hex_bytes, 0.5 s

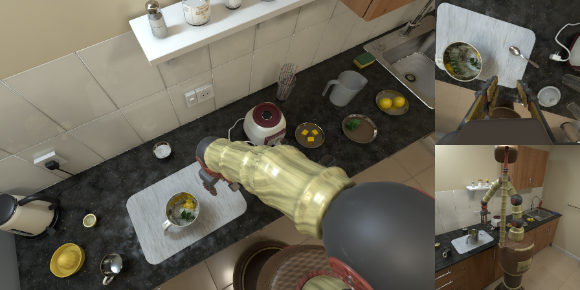R -43 823 233, -1 100 -1, 68 1 74, 47. Base. Camera 1062, -5 90 42, 100 5 0

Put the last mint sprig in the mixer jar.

5F3D787FD8117F64E2A56800800800
